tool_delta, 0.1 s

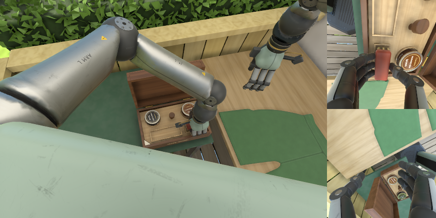R 341 497 380, 0 100 -1, -20 -1 -98, 78, tips 0 -49 145, 23 47 147, 0 47 147, -23 47 147. L 144 692 257, 5 99 15, -23 -14 96, 28, tips 0 25 144, 23 -21 146, 0 -21 147, -23 -21 146. Base. Head 12 64. Camera 798, 0 90 44, 100 0 0

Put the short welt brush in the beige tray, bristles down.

R500500500500500500500t500500500i500500500m500500500r500500500 L501498503500499500485t500479492i500512496m500512496r500512496 B500500500 E501500
